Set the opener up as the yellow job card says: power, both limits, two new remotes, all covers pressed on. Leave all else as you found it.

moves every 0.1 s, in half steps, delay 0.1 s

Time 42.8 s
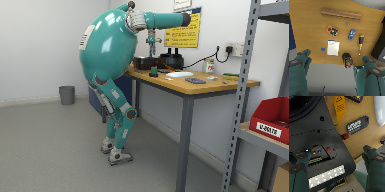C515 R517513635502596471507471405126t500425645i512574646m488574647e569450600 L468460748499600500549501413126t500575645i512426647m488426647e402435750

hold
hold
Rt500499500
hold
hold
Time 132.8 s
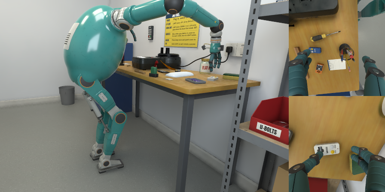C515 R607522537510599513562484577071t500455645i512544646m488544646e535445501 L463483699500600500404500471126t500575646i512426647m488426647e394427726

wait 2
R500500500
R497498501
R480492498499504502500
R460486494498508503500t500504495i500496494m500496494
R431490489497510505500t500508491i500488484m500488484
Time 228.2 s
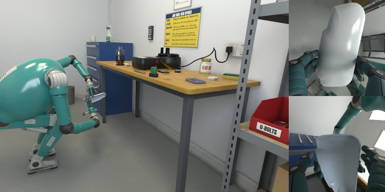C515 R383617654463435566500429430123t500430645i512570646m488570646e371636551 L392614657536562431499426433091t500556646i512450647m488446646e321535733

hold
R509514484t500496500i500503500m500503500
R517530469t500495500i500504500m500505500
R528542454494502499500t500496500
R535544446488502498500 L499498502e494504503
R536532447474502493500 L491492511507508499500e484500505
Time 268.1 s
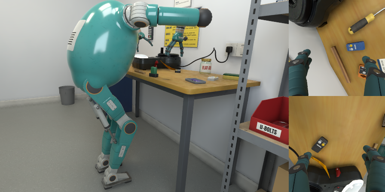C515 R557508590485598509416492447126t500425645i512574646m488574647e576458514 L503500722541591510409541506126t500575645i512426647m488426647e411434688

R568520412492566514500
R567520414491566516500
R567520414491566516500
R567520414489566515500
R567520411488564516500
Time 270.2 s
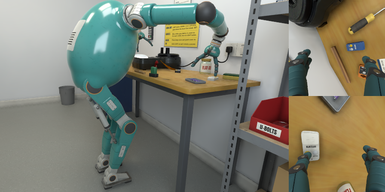C515 R594528542473595516418469548126t500425645i512574646m488574647e565460474 L503500722541591510409541506126t500575645i512426647m488426647e411434688

hold
hold
R500506500501500503500t500499500
hold
hold
Rt500499500
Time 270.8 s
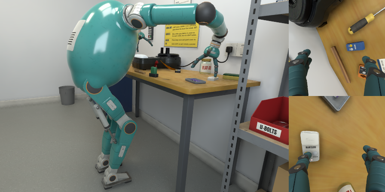C515 R594529543475595515418470549126t500425646i512574646m488574647e566460474 L503500722541591510409541506126t500575645i512426647m488426647e411434688

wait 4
R501504498
R501492498
R501480498
R500480500
hold
hold
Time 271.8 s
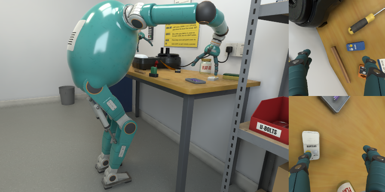C515 R594526542474595516418469548126t500425646i512574646m488574647e565459474 L503500722541591510409541506126t500575645i512426647m488426647e411434688

hold
R500482500
R500460500
R500436500
R500420500e498466499
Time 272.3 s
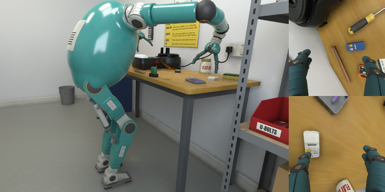C515 R594520542473595516418469548126t500425646i512574646m488574647e565456473 L503500722541591510409541506126t500575645i512426647m488426647e411434688

R500412500e499464502
R497416501e497468501
R500430500
R500452500
R500476500
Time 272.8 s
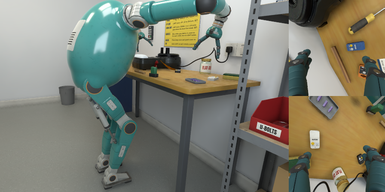C515 R594500542474595516418469548126t500424646i512574646m488574647e564449473 L503500722541590510409541506126t500575645i512426647m488426647e411434688

hold
hold
hold
hold
hold
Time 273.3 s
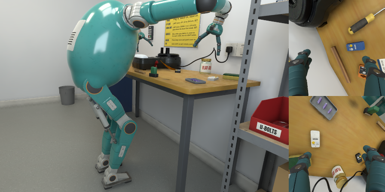C515 R594497542473595516418469548126t500424646i512574646m488574647e564448473 L503500722541591510409541506126t500575645i512426647m488426647e411434688

hold
hold
hold
hold
hold
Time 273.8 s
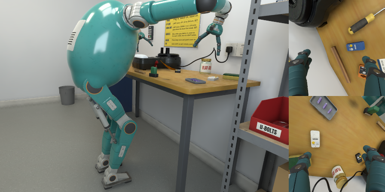C515 R594497542473595516418469548126t500424646i512574646m488574647e564448473 L503500722541591510409541506126t500575645i512426647m488426647e411434688

done
